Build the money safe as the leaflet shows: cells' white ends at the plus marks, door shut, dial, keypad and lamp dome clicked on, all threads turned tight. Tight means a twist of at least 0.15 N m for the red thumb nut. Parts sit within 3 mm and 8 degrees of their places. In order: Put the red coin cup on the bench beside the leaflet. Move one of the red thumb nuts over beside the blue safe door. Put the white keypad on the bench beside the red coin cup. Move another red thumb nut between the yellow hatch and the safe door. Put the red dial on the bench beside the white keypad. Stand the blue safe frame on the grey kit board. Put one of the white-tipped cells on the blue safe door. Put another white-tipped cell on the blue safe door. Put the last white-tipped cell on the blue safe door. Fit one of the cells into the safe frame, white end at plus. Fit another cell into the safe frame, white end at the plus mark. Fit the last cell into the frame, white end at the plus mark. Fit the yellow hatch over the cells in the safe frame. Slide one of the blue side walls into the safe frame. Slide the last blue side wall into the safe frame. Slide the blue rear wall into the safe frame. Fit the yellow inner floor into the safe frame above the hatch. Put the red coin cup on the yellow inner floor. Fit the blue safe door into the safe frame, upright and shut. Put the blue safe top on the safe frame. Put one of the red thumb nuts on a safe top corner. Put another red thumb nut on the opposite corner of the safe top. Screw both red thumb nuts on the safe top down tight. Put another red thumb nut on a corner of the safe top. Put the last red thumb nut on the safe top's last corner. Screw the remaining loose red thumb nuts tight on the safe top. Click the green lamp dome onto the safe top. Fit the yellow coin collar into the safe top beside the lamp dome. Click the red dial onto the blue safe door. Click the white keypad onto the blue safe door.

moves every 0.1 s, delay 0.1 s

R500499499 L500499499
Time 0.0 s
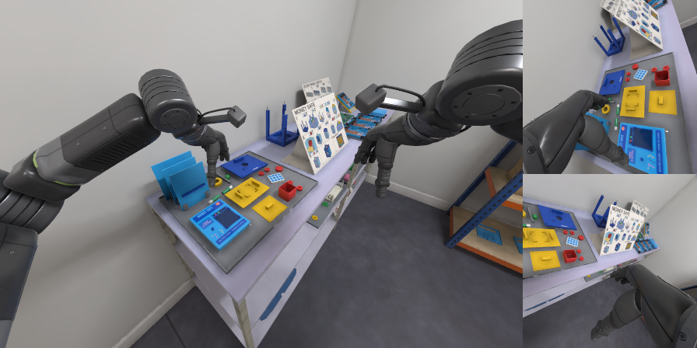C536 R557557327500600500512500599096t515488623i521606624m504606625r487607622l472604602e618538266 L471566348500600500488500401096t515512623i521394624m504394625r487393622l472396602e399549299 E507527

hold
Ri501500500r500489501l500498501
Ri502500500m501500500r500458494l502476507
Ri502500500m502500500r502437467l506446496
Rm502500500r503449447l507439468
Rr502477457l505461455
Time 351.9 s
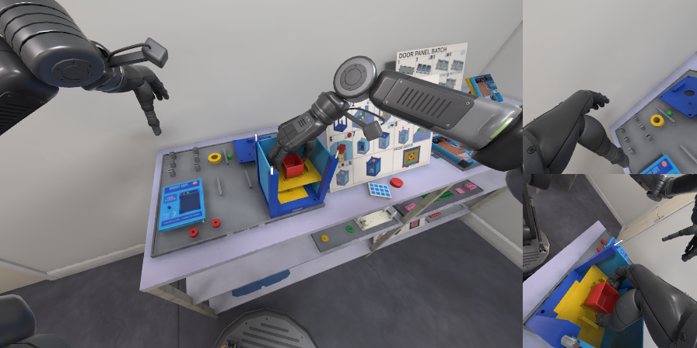C546 R518580338495598521405502470058t515510625i524583625m506583625r490539563l479539557e596541284 L437550352496597526514526404096t515514623i521393624m504393625r487392621l473398603e378540282 E512538

R500462498e494480499
R500457498r500501501l500500502e492479499
R500455499r500501501e490481500
R500460499r500501501e490480499
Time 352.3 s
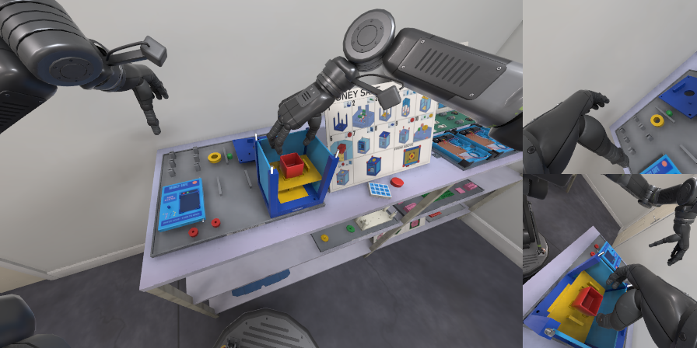C546 R517565338495598521405502470058t515510625i524583625m506583625r490540565l478539559e594533283 L437550352496597526514526404096t515514623i521393624m504393625r487392621l473398603e378540282 E512538

R500468499
R500479498
R501488498
hold
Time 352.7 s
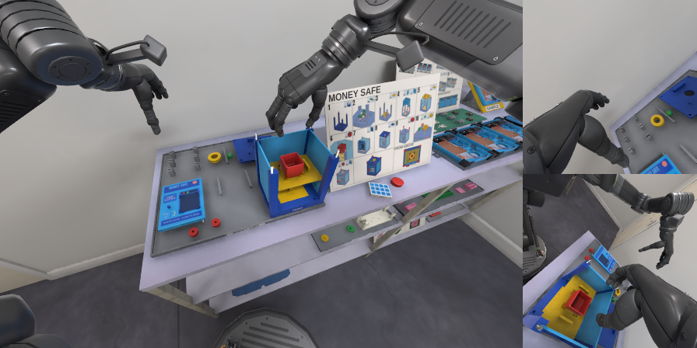C546 R517553337495598521405502470058t515510625i524583625m506583625r490540566l478539560e591527283 L437550352496597526514526404096t515514623i521393624m504393625r487392621l473398603e378539282 E512538

hold
hold
R524498494501517504500 L500513491497512500500t500502498i500497498m500497498r500497499l499495497
R547497488502535507500 L500528484494525500500
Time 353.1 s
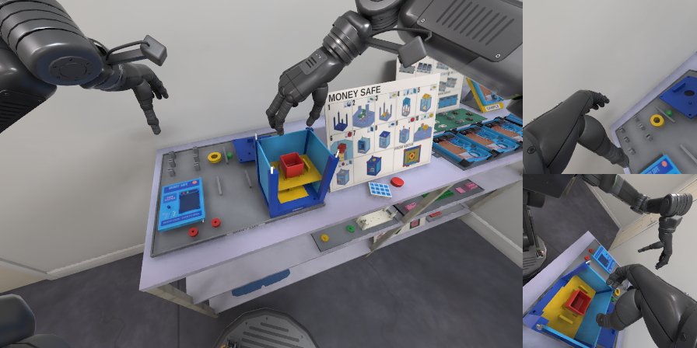C546 R518553337495598521404501471058t515510625i524583625m506583625r490540566l478539560e591526283 L437550352497597525513526404096t515514623i521393624m504393625r487392621l473398603e378539282 E512538

R563496483502545509500e571497441 L500536478492532500500t500505497i500495497m500495497r500495497l500495497
R563497482502546509500 L501536477493534499500l499494496
R561497484502546509500 L499537479492534499500t500506497i500494497m500494497r500495496l500493495
R560498486502546508500 L498539481492534499500i500496498m500496498r500496498
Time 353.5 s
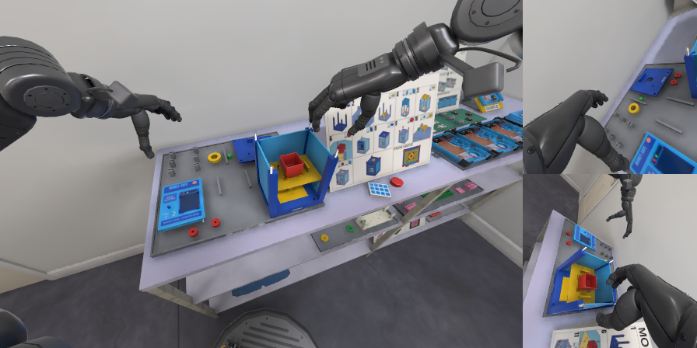C546 R541552332498597526405490529058t515510625i524583625m506583625r490540566l478539560e614526264 L437564344505599515472516405096t515518620i521388620m504388622r487387618l472391599e370547270 E512538

R560497486502545508500e531500441 L499538481492533499500t499506497i500494497m500494497r500494497l500495496
R561497485502546509500e524503446 L500538480492533499500t498503499i500498499m500498499r500497499l500498498
R560497484502546509500e519505451 L500537480492533499500t502506496i500495496m500495496r500495496l499495495
R560497485502546508500e514507460 L500537480492534500500t500501499i500499499m500499499r500499499l500498498
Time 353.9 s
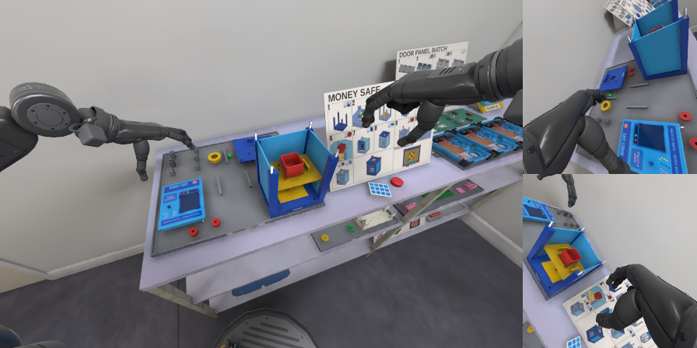C546 R564551327504596528441480578058t515510625i524583625m506583625r490540566l478539560e627526241 L437579336509600500433507426096t514524617i521383618m504382619r487382615l472386595e367551262 E512538

R561497486501546508500e510508468 L500538481492533500500t499505496i500494495m500494495r500494495l499494494
R561497487501546508500e507507475 L501537482493531500500t500502498i500498498m500498498r500498498l500498498
R561498487501546508500 L501533486494524500500t501506496i500495496m500495496r500495496l499496496
R560497487502545507500 L500527490496517500500
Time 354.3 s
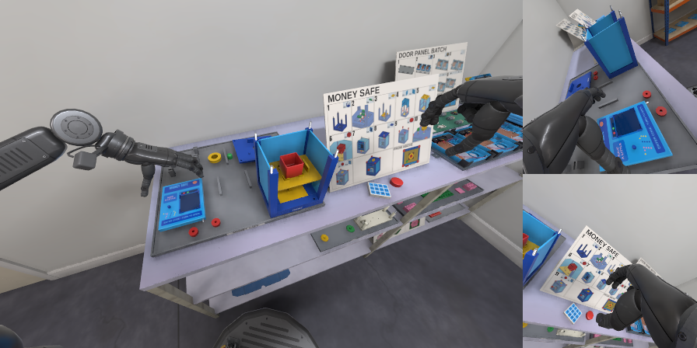C546 R588551322509596526499474596058t515510625i524583625m506583625r490540566l478539560e632530227 L437595329507599487408501460096t514528614i521379614m504378615r487377611l471381590e367552264 E512538

R551497488501538506500 L500518494498509500500
R540497490501530505500 L500510498
R525498494500520503500
R513499497499511501500
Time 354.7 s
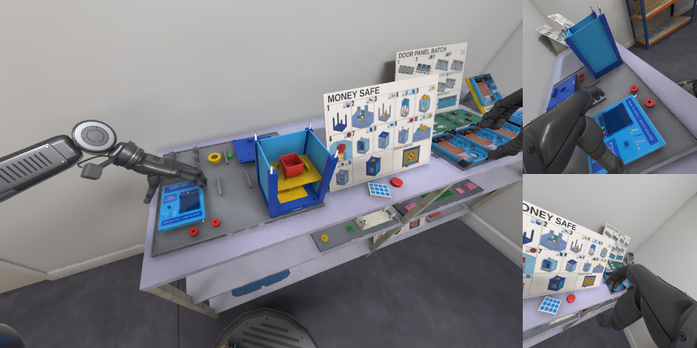C546 R606550317512596524546473585058t515510625i524583625m506583625r490540566l478539560e633533223 L437601327505598483404500471096t515532611i521375612m504375613r487374609l471379588e368553267 E512538

R505499499
L500499499
hold
R500500499500500500500
hold
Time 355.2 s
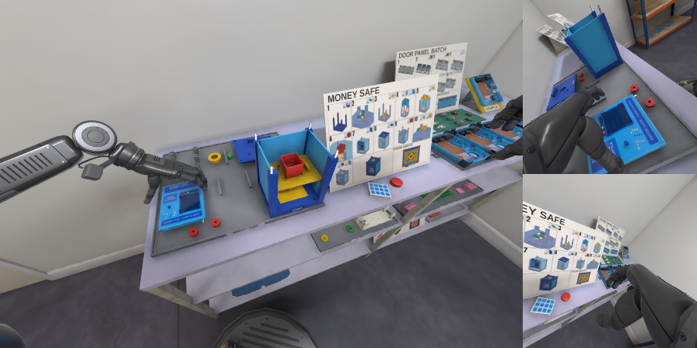C546 R608550317513597522551474582058t515510625i524583625m506583625r490540566l478539560e633532223 L437602327505598483404500471096t515532611i521375612m504375613r487374609l471379588e368553267 E512538

L500505499
L500517499
L500525499
L500525500
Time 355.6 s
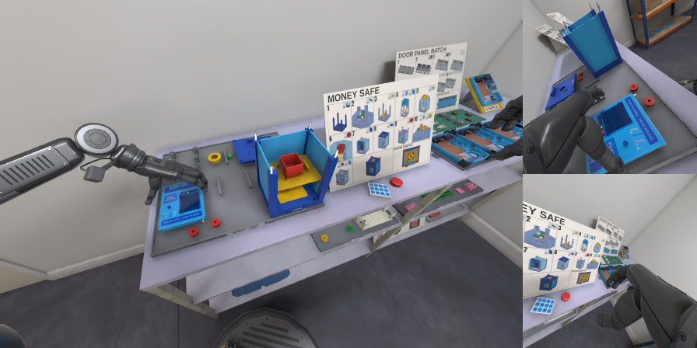C546 R608550317513597522551474582058t515510625i524583625m506583625r490540566l478539560e633532223 L437604327505598483404500471096t515532611i521375612m504375613r487374609l471379588e368554267 E512538

L500517500
L500508500
hold
hold
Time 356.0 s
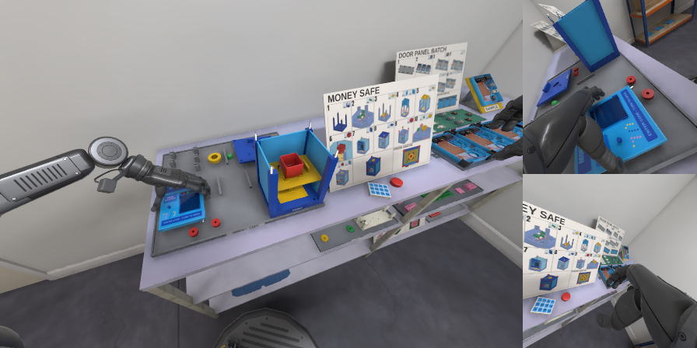C546 R608550317513597522551474582058t515510625i524583625m506583625r490540566l478539560e633532223 L437612327505598483404500471096t515532611i521375612m504375613r487374609l471379588e368555267 E512538

Lt500494503i500505504m500505504r500505504l501504504
hold
Lt500495503i500506504m500505504r500505504l501504504
Li500506504m500506504r500505504l500503503
Lt500504498i500505504m500506504r500505504l500503503
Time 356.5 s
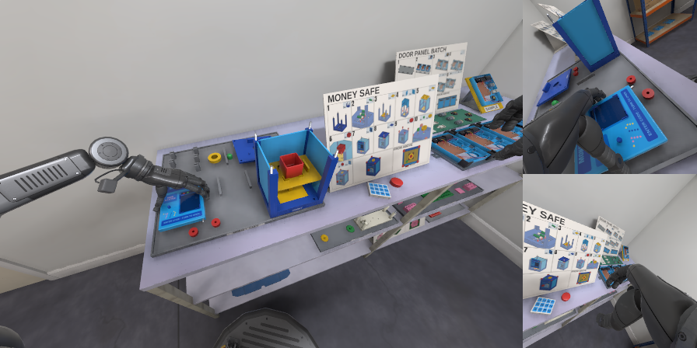C546 R608550317513597522551474582058t515510625i524583625m506583625r490540566l478539560e633532223 L437612327505598483404500471096t515527614i521380616m504379617r487379613l472382592e368555267 E512538

Lt500505497i500504503m500505503r500506504l500504504
L500499499i500500499m500505503r500506504l500504504
Li500499499m500505503r500506503l500505504
Lm500505503r500506503l500505504
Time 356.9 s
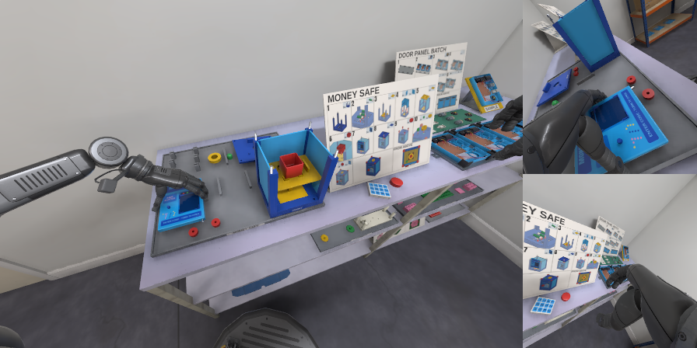C546 R608550317513597522551474582058t515510625i524583625m506583625r490540566l478539560e633532223 L437612327505598483404500471096t515531612i521385619m504386621r487386618l472387596e368555267 E512538

Lm500505503r500507503l500504503
Lm500505503l500504503
Lm500506502r500499500l500507504
Lt500496502i500503501m500502500r500501500l500503502
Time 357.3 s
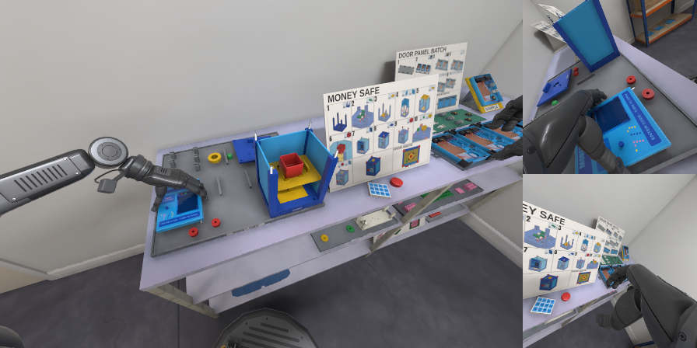C546 R608550317513597522551474582058t515510625i524583625m506583625r490540566l478539560e633532223 L437612327505598483404500471096t515532611i521383618m504391625r487392621l472392600e368555267 E512538

Lt500487507i500508503m500504500r500503501l500501500
Lt499479510i499513505m500506500r500504501
Lt498478509i499513504m500511501r500505501l501503502
Lt496481507m501513501r501507502
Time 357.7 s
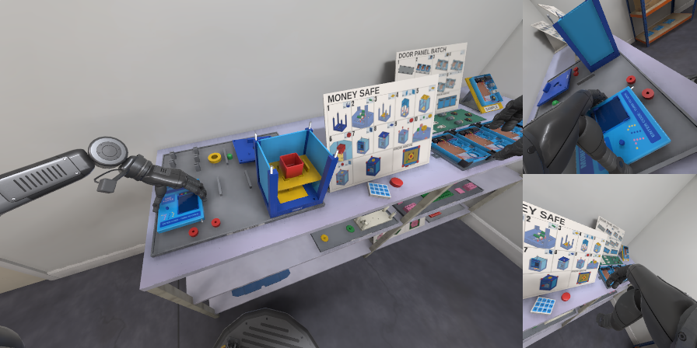C546 R608550317513597522551474582058t515510625i524583625m506583625r490540566l478539560e633532223 L437611327505599484404500471096t518526615i521389620m503391624r487391621l472394601e368555267 E512538

Lt494482506i500510503
L501498499t493482506m501513502l501504502
L501495499t492483505
L501484499
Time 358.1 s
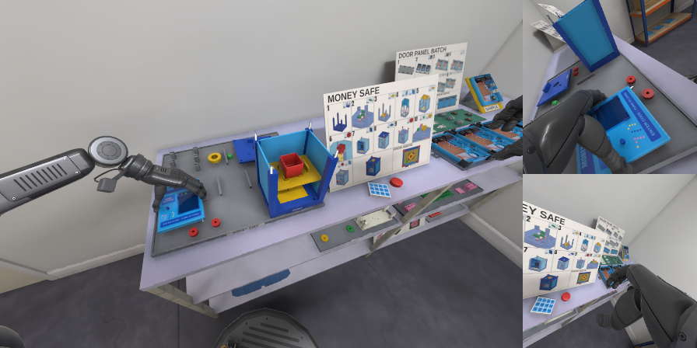C546 R608550317513597522551474582058t515510625i524583625m506583625r490540566l478539560e633532223 L437611327504599483404499471096t518525617i521389620m503390624r487391621l472394601e368555268 E512538

L500468500t492484505m501514502r501508502l500502501
L500460500
L500462499t491485504r501509502l500501501
R500499499 L500472499
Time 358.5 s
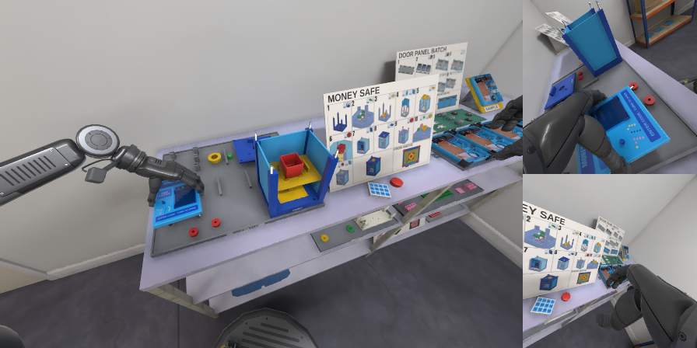C546 R608550317513597522551474582058t515510625i524583625m506583625r490540566l478539560e633532223 L437602327505599484404500471096t517525617i521389620m503390624r487391621l472394601e368554267 E512538

L500483499t493486504i501510503m502515502l500503502
L500492500t493487504l500505503
hold
hold
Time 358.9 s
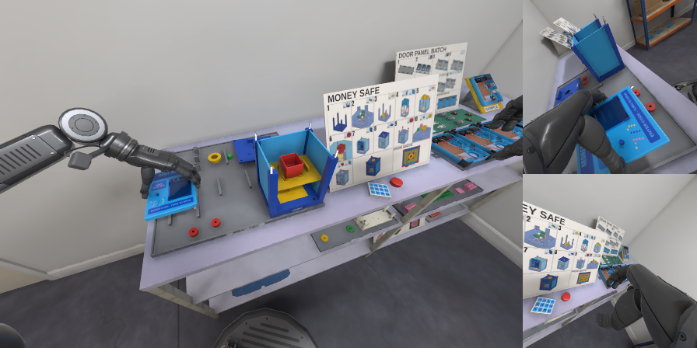C546 R608550317513597522551474582058t515510625i524583625m506583625r490540566l478539560e633532223 L437594327505598483404500471096t515525617i521389620m504390624r487390620l472394601e368553267 E512538

Lt493488503i500510503
hold
Ri500501500
Rt500498500i500504501m500501500r500500501
Rt500491501i499510501m500507501r500497512l501499504 Lt494489503
Rt500483500i498517500m499515501r498512541l501500525
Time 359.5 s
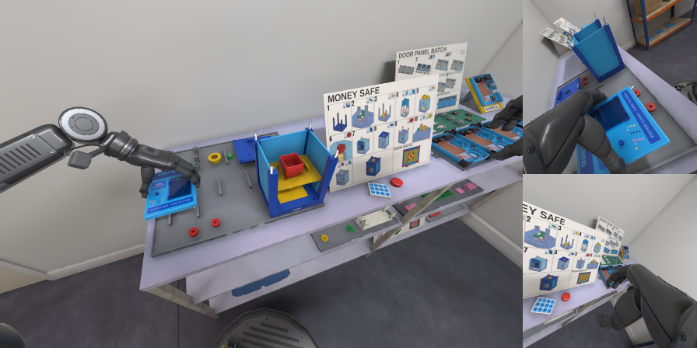C546 R608550317513597522551474582061t515509625i524586626m506584625r490540566l478539560e633532223 L437594327505598483404500471096t515525617i521390620m504390625r487391621l472395602e368553267 E512538

Rt500481498i497517498m498519500r497539553l497523546
Ri498510498m498516499r497565540l492558539
Rt500493498i499505498r499548517l492563516 Lt495489503r501510503l499504502
Rr501525501l496538498
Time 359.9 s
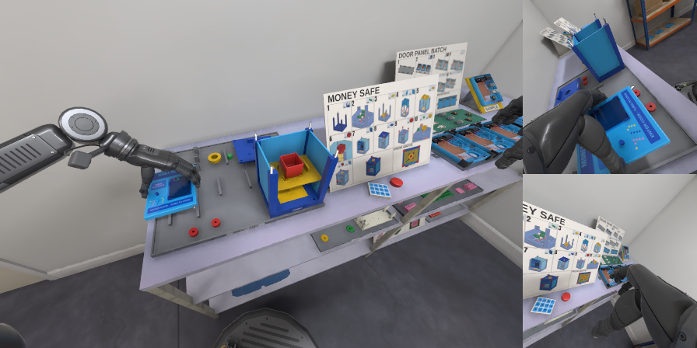C546 R608550317513597522551474582096t515490623i521604625m504605626r487588624l473577610e633532223 L437594327505598483404500471096t515525617i521390620m504390625r487391621l472395602e368553267 E512538

Ri500502500r500512498l500513495
Rl500506497 Lr501511503l499501501
Rl500504498
Rl500503499
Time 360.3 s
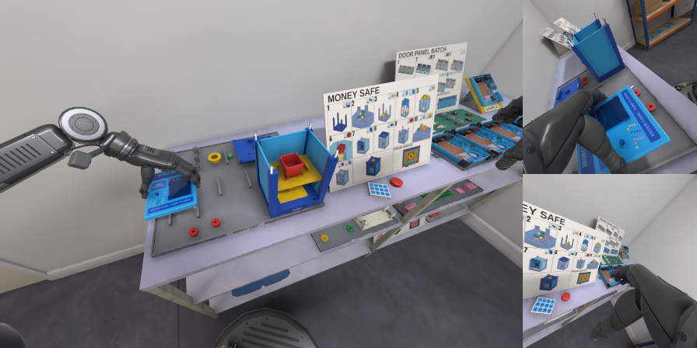C546 R608550317513597522551474582096t515488623i521606624m504606625r487606622l472603603e633532223 L437594327505598483404500471096t517525617i521389620m504390625r487391621l472395602e368553267 E512538

Li500511503m501516502r501512503l500504502
Rt500503501i500497501m500497500r500498500l501498501
R489497503499500503500r500497500 L510489500507508502500e502496507
R470495509496500508500t500504501i500497501m500499500r500500499l500499501e491480519 L525475502517521505500r501512503l500501501e509491517
R456493514494500512500t500504501i500496501m500496500r500496500l500499500e486472530 L537464504525532507500e512487528
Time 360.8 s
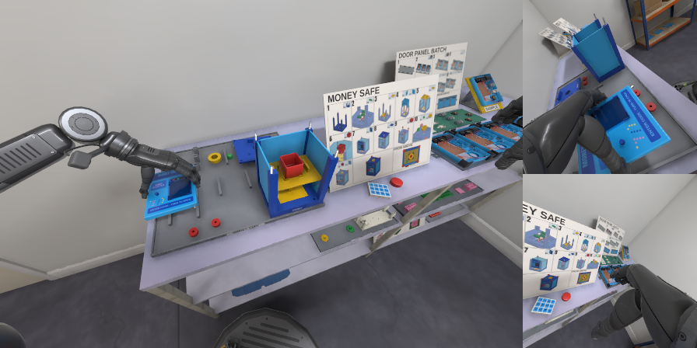C546 R607550317512597522551475582096t515490623i521604625m504604625r487605622l473601604e633532224 L438593327504599486404500473096t517525617i521390620m504391625r487391621l472396602e369552268 E512538

R451492515493500514500t500508502m500499500r500493500l500497501e483472533 L540461504528535508500e516486531
R451492515493499514500t500504500m500498500r500497500l500499500e482477533 L539462504529535508500l500504502e517485530
R451492514493499514500t500502500i500498500r500496500e481479532 L538462503529535508500e518484530
R451492514493499514500t500503500m500498500r500497500l500498501e480482532 L537462503528535507500e519483529
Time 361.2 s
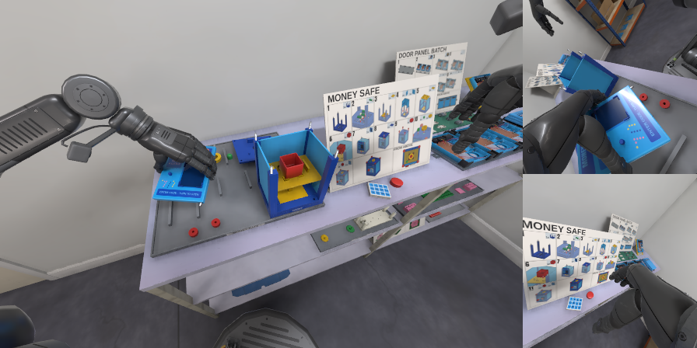C546 R589548323495599513554492584090t515496625i521600626m504602625r487599622l473599605e627521236 L452579330495597522402492517096t517525617i521390620m504391625r488391621l472395602e374547279 E512538

R451492514493499514500t500501500m500497500r500498500l500496502e478484532 L537462504528535507500l499501500e522482527
R451493514493499514500t500504500i500497500m500492500r500495500l500494503e478488531 L533466504526531507500
R451493514493500515500i500496500m500495500e478490529 L527472503521526506500
R451492514493500515500t500503500i500491500m500491500r500495500l500495502 L518481501514517504500
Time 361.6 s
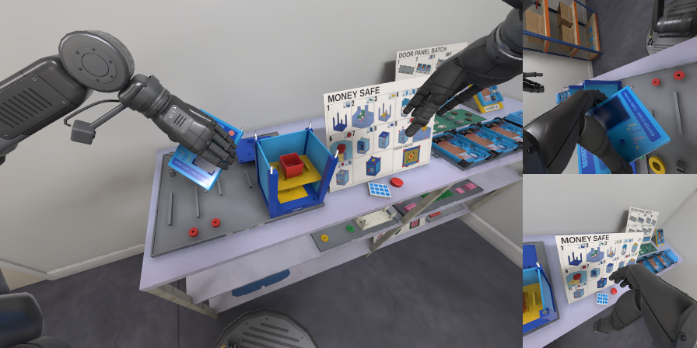C546 R569545328477597503553510584084t515498625i521597626m504598625r487596622l472595607e618515248 L467565334505582557420469552096t517525617i521390620m504391625r488391621l472395601e382540289 E512538

R450492514493499514500t500504500i500497500m500495500r500495500 L510488500508510501500
R451493514493499514500i500494500m500495500r500495500l500495501 L504495500504504500500t492489504m501515502r502512503l500501501
R450494514493500514500t500504500i500497500m500495500r500495500l500496501
R451494514493500514500t500508500i500492500m500495500r500495500l500495501e472497527 L500499499
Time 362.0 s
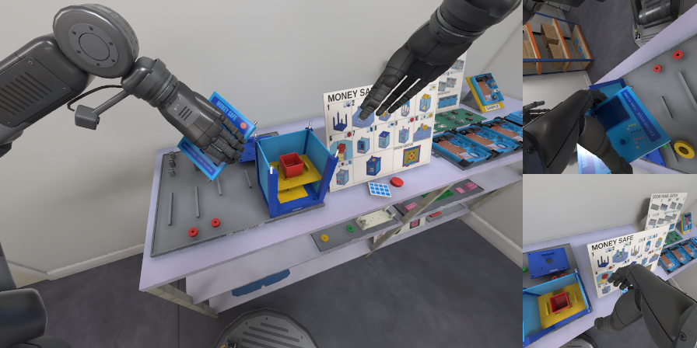C546 R546542335456590492548531582071t515503625i521589626m504590625r487589622l472589609e606512263 L472559335513574566431458559096t517526616i521390620m504391625r488392621l472395601e386538292 E512538

R452494514494499514500t500504500i500497500m500495500r500495500l500496500 L500499498500500500500
R452493514494499514500t500507500i500493500m500495500r500495500l500495500
R451494514493500514500t500503500i500497500m500495500r500495500l500496500
R451494514493500514500t500508500i500496500m500495500r500495500l500495500
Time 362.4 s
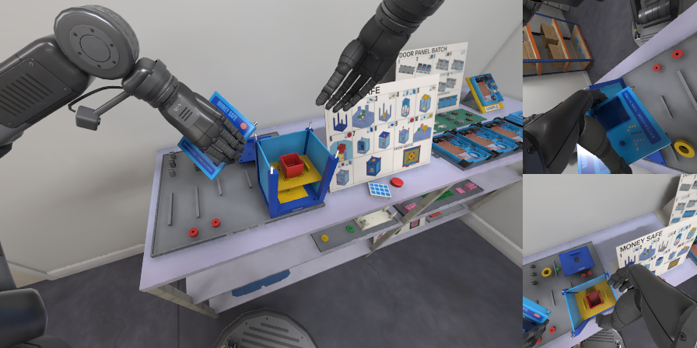C546 R529540340443580484541545580060t515509625i521584626m504584625r487583622l472583609e598512271 L472560335513574566431458559096t516527616i522391621m505392625r488392622l472395602e385538291 E512538

R451494514493500515500t500504500i500495500m500495500r500495500l500496500e467505523
R452495513494500514500t500508500m500495500r500495500l500495500 L501498499
R452496512494500513500t500504500i500494500m500495500r500495500l500496500
R456501507495500511500t500504500i500495500m500495500r500496500
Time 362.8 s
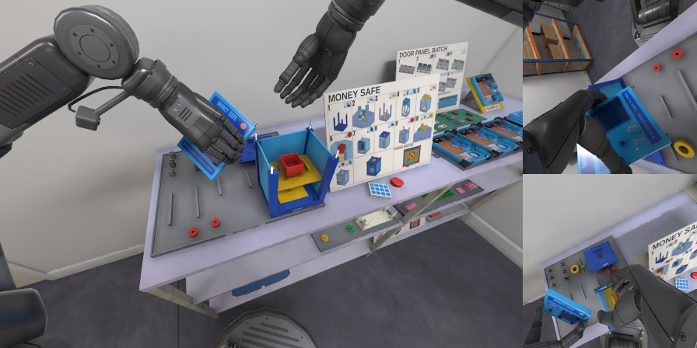C546 R509537345429566477531559575047t515516625i521577626m504578625r487577622l472578609e585514280 L472560335513574566431459559096t516527616i522391621m505392625r488392622l472395602e386538291 E512538

R463507501497500507500t500502499i500496499m500499500
R472511496499500504500t500509498i500494498m500497499 Lt495488504i500508503r500511503
R479511493t500502500i500498500m500499500
R486509494t500507499i500496500m500497500
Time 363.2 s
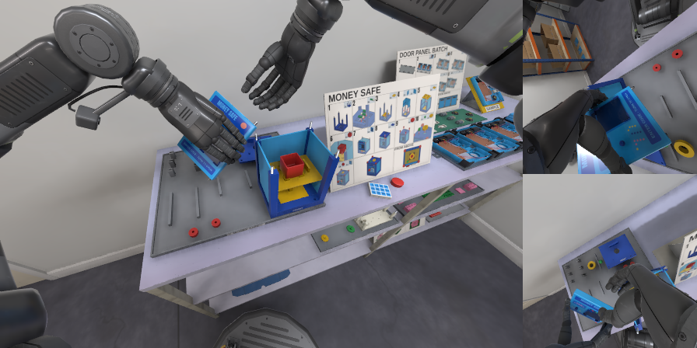C546 R493539347423557473524566571036t515522624i521571625m504574625r487573622l472575609e577518285 L472559334513574566431459559096t516527616i522391621m505392625r488392622l472395602e386538291 E512538

R493505496t500497501i500503501m500500501
R497501497
R500499498i500503500
hold
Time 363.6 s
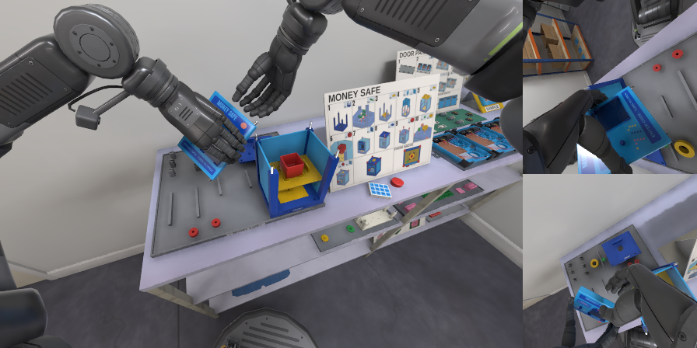C546 R489542346422557474524566572034t515523624i521571626m504572626r487573622l472575609e575519286 L472559335513574566431459559096t517527616i522390621m505392625r488392622l472395602e386538291 E512538

hold
R493505495
R485511492e495500501
R482513491
R486509494
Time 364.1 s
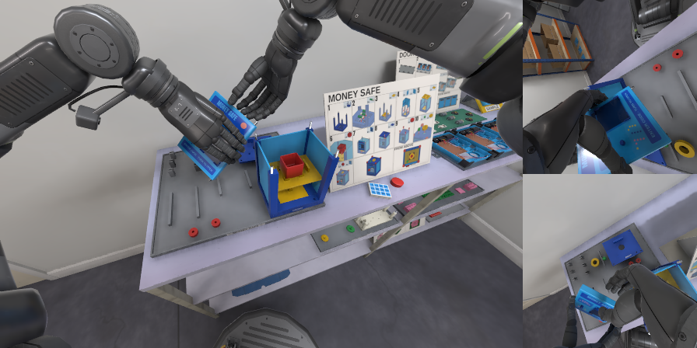C546 R485545344422557474524566572036t515522625i521572625m504572626r487573622l472575609e574519286 L472559334513574566431459559096t517527616i522390621m505392625r488392622l472395602e386538291 E512538

R492505496
hold
hold
hold
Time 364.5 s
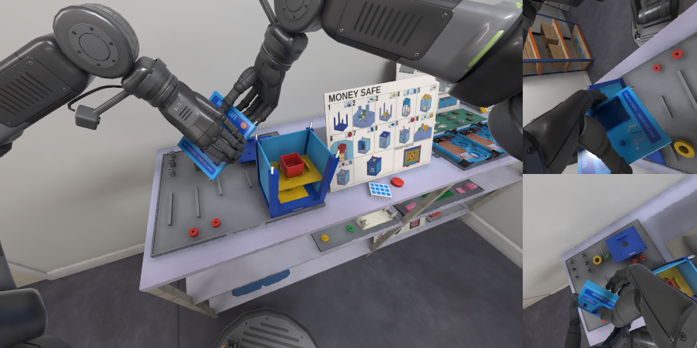C546 R482547343422557474524566572036t515522625i521572625m504572626r487573622l472575609e573519287 L472559334513574566431459559096t517527616i522390621m505392625r488392622l472395602e386538291 E512538

Rt500506500i500495500m500494500r500495500l500495500
hold
Ri500495500m500494500r500495500l500495500
Rt500505500i500495500m500494500r500495500l500495500
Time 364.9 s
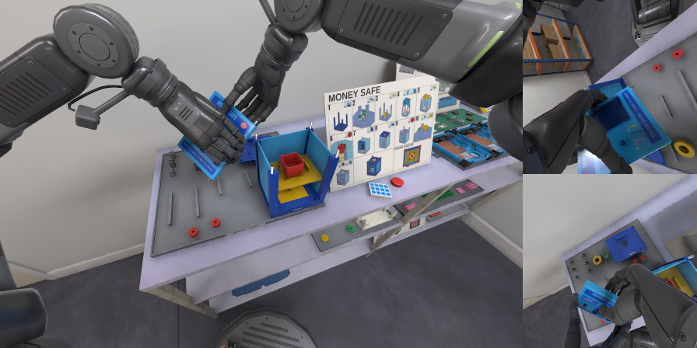C546 R482547343422557474524566572026t515527625i521568625m504567626r487569622l472571609e573519287 L472559334513574566431459559096t517527616i522390621m505392625r488392622l472395602e386538291 E512538

Rt500504500i500495500m500494500r500495500l500495500
Rt500504500i500495500m500494499r500495500l500495500
Rt500504500i500495500m500494499r500495500l500495500
Rt500505500i500495500m500494500r500495500l500495500
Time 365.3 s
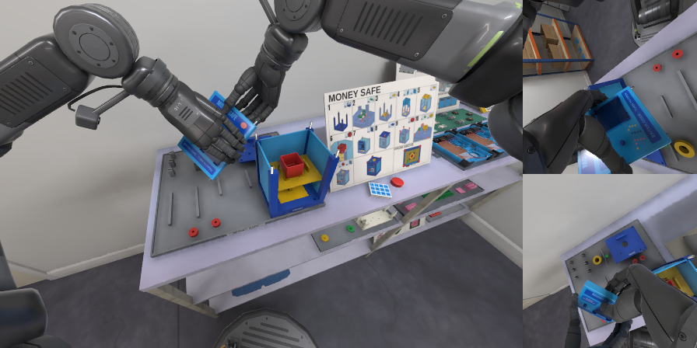C546 R482547343422557474524566572015t515531625i521562625m504560625r487563622l472565609e573519287 L472559334513574566431459559096t517527616i522390621m504392625r488392622l472395602e386538291 E512538

Rt500505500i500495500m499500500r500495500l501495500
Rt500500499i500494500r500495500l501494500
Rt500506498i500497499m500497498r500495500l500494500
Rt501516495i500493497m501494498r500497499
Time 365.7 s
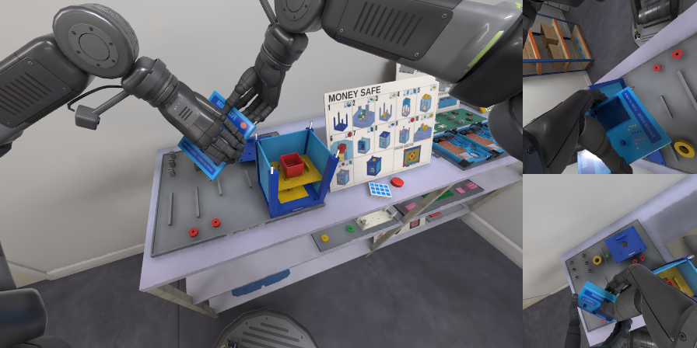C546 R482547343422557474524566572012t515532625i521558626m504560626r487558622l473558609e573519287 L472559334513574566431459559096t517527616i522390621m504392625r488392622l472395602e386538291 E512538

Rt502525491i499491495m501492497r501496498l500499500
Rt502526491i499490496r501496498l501498499
Rl501497499
Rl501498499
Rt502524491i500489496
hold
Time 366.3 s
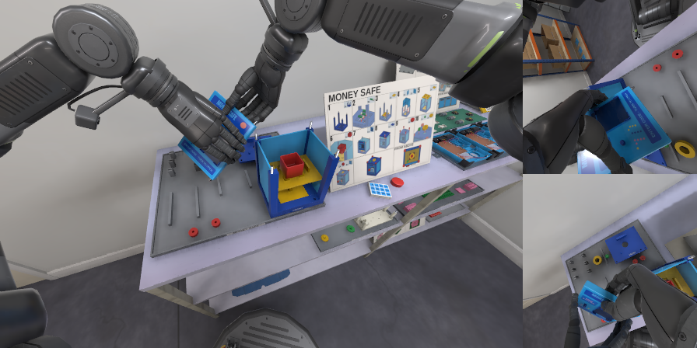C546 R482547343422557473523565572009t515534625i521557625m504558625r488557622l473557609e573519287 L472559334513574566431459560096t517527616i522390621m504392625r488392622l472395602e386538291 E512538

hold
Lt499493503i500505501m500507501r501505501
Lt501500500i500500501m500500501r500500501l500500501
Lt500501499i500499499m500499499r500499500l500499499
Lt499502498i500499499m500499499r500499499l500498499
Lt499503498i500498498m500498498r500498498l501501501
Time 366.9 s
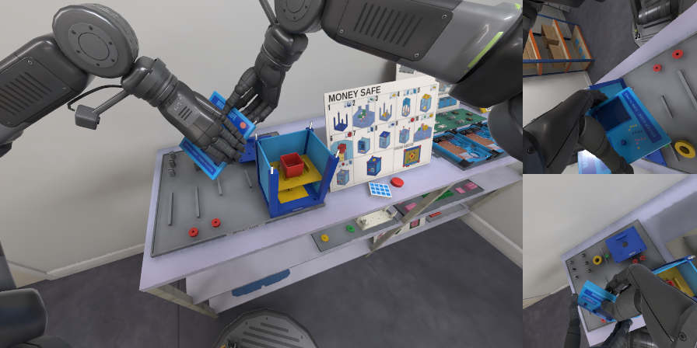C546 R482547343422557474523565572009t516534625i521558625m504558625r488557622l473556609e573519287 L472559334513574566431459560096t518528616i522389620m504390625r488390622l473395602e386538291 E512538

Lt499503498i500497498m500497498r500497498l499496497
Lt497504496i500490494m500489492r500490493l499490492
Lt497505494i499485490m500485489r500483487l498484487
Lt499503496i499487491m500487490r500486489l497486487
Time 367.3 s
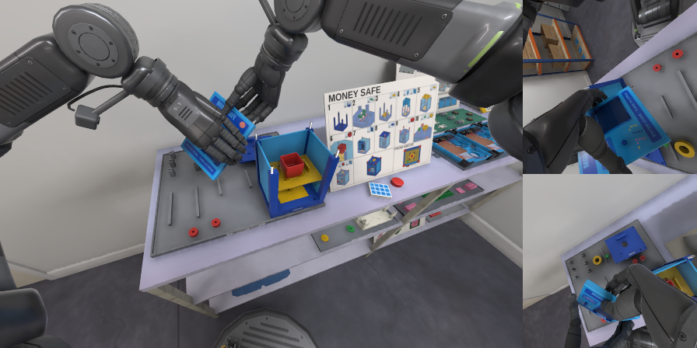C546 R482547343422557474524566572009t516534625i521558625m504557625r488556622l473555609e573519287 L472559334513574566431459559096t515533611i522379614m504379617r488380614l472385594e386538291 E512538

Lt500501497i499494495m500493494l498492492
Li500499499
Lt500499500
L500493493
L498481482
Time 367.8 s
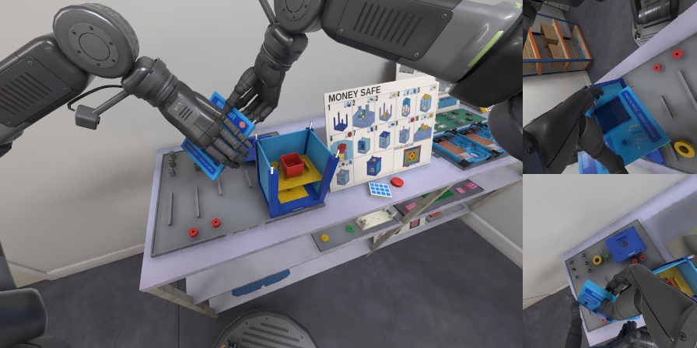C546 R482547343422557474524566572009t516534625i521558625m504557625r488556622l473555609e573519287 L472559334513574566431459559096t515534608i521373609m504372611r488372608l470377586e386538291 E512538

L496473475
L496473475
L498480482
L499488489
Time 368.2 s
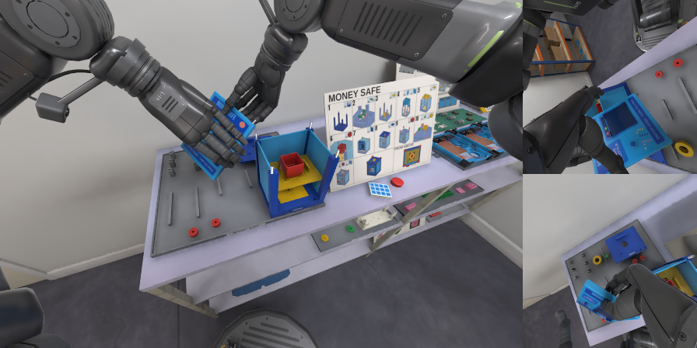C546 R482547343422557474524566572009t516534625i521558625m504557625r488556622l473555609e573519287 L471551327513573567431458559096t515533609i521373609m504372611r488372607l470377586e385535289 E512538

L500494495
hold
hold
hold
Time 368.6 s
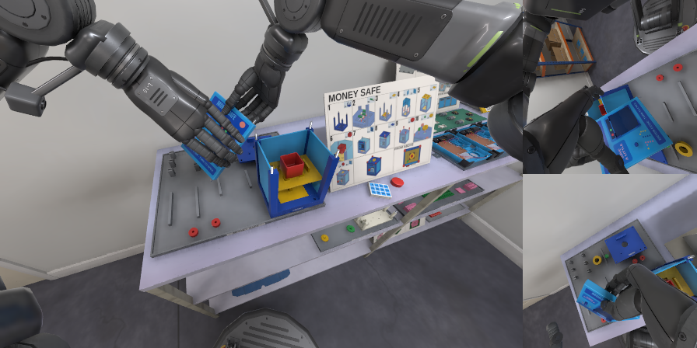C546 R482547343422557474524566572009t516534625i521558625m504557625r488556622l473555609e573519287 L470548325513574566431459559096t515533609i521373609m504372611r488372607l470377586e385534289 E512538

L491477502498487494500
L480458506496474487500e489493484
R501498498 L472455508495465482500e484496478
L470468508494463481500e483501477
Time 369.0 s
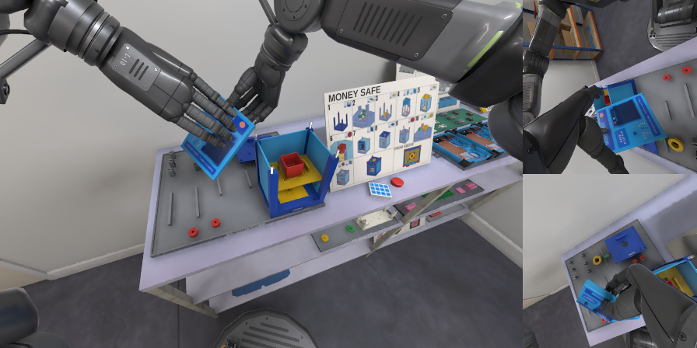C546 R482547343422557474524566572009t516534625i521558625m504557625r488556622l473555609e573519287 L465539326506575566416469544096t515533609i521373609m504372611r488372607l470377586e383533286 E512538

L471481509494463481500e483506477
L472489509495464482500
R502499499500500500500 L472495509495463482500
L471497509495463481500
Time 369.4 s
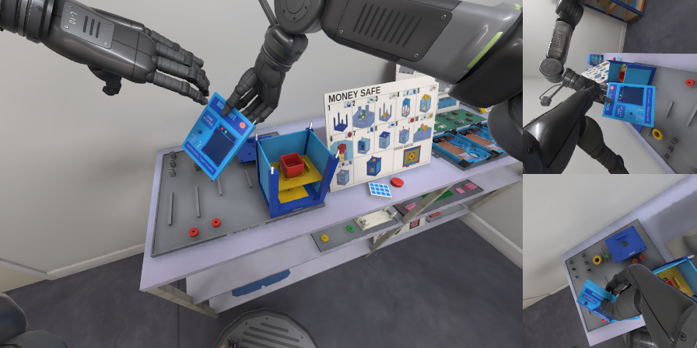C546 R482547343422557474524566572009t516534625i521558625m504557625r488556622l473555609e573519287 L453532330494580560400495498096t515533609i521373609m504372611r488372607l470377586e376534278 E512538

L470498509495462481500
R502496496501498499500 L470498509494462481500
R508483484504489497500 L470497510494462481500
R515468470508479495500 L470498510494463481500
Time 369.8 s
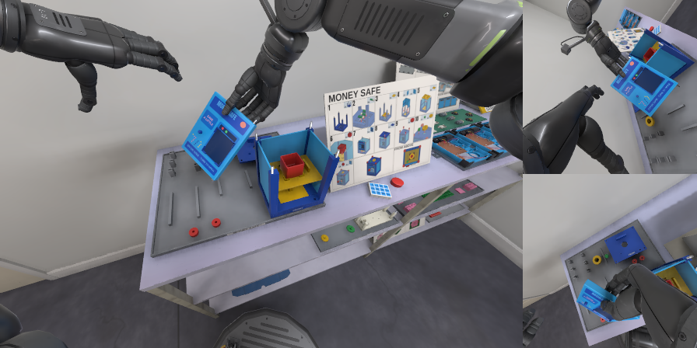C546 R483547342424558473523565573009t516534625i521558625m504557625r488556622l473555609e574519287 L440532334488587548416517449096t515533609i521373609m504372611r488372607l470377586e372539271 E512538

R524462459512471494500 L470499509495463482500
R529469456515467492500 L471503508495465483500
R536482457519466491500e533494483 L470513509494463482500
R541497460521467491500e540500481 L468524510494462481500
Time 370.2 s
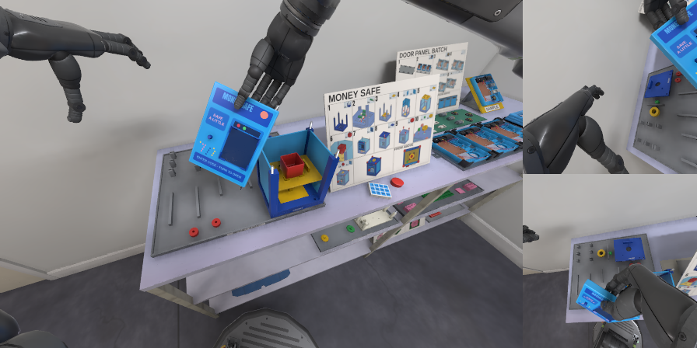C546 R492535327443571458498550587009t516534625i521558625m504557625r488556622l473555609e581515283 L429533338490593536456528415096t515533609i521373609m504372611r488372607l470377586e370542268 E512538

R544513465522470490500 L472530509495467484500
R544525470522474490500 L479529506497475488500
R541535476521479490500 L488522503498484493500
R537542480519483491500 L494512501499492496500
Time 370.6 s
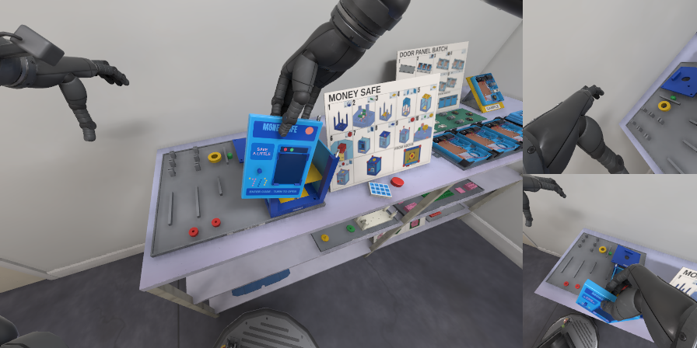C546 R510542314469589465468525591009t516534625i521558625m504557625r488556622l473555609e597517275 L418545341497596527500527404096t515533609i521373609m504372611r488372607l470377586e368546263 E512538

R534547484517487491500e537523479 L498503500499497499500
R530547488515489492500t500523491e530520480 L500500499
R520539497511493494500
R510529506506496497500
